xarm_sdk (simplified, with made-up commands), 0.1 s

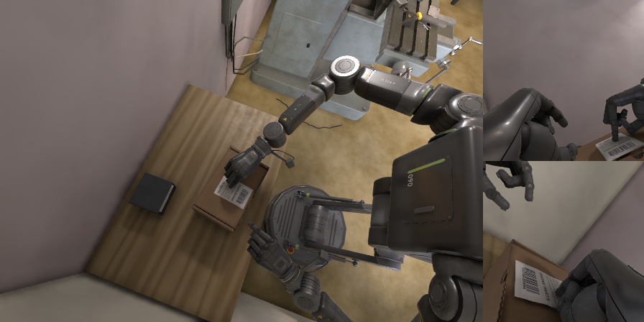R 534 77 129, 29 53 -80, 38 70 60, 0, tips 21 44 80, 16 53 126, 6 44 74, -10 41 66, -22 38 59. L 431 199 199, 73 -48 -49, -51 10 -86, 14, tips 15 -27 125, 15 -68 126, 6 -43 74, -10 -40 66, -22 -39 60. Base. Camera 520 256 869, 1 -34 -94, -95 -30 10
right.set_servo_cartesian([533.6, 77.4, 129.1, 142.9, 0.0, 151.3])
right.set_gripper_position(0)
right.move_thumb(21.1, 43.9, 80.4)
right.move_index(16.3, 53.1, 126.0)
right.move_middle(6.0, 43.6, 74.2)
right.move_ring(-10.0, 40.5, 65.8)
right.move_little(-22.3, 38.3, 59.3)
left.set_servo_cartesian([430.6, 198.6, 198.6, -119.8, -9.5, -117.6])
left.set_gripper_position(125)
left.move_thumb(15.1, -26.5, 124.5)
left.move_index(15.4, -68.0, 125.7)
left.move_middle(6.4, -43.3, 74.0)
left.move_ring(-10.1, -39.9, 65.9)
left.move_little(-21.8, -39.1, 59.6)
base.move(0.0, 0.0, 0.0)

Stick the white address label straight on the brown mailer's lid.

right.set_servo_cartesian([505.5, 90.5, 126.2, 143.0, -0.1, 151.3])
right.move_thumb(21.1, 44.0, 80.5)
right.move_index(16.3, 54.1, 126.0)
right.move_middle(6.6, 43.7, 74.9)
right.move_ring(-10.0, 40.5, 65.7)
right.move_little(-22.3, 38.3, 59.2)
left.set_servo_cartesian([430.5, 198.6, 198.7, -119.7, -9.5, -117.6])
left.set_gripper_position(126)
left.move_thumb(15.0, -26.6, 124.5)
left.move_index(15.3, -67.7, 125.7)
left.move_middle(6.3, -43.1, 73.6)
left.move_ring(-10.3, -40.1, 65.4)
left.move_little(-21.2, -39.1, 58.9)
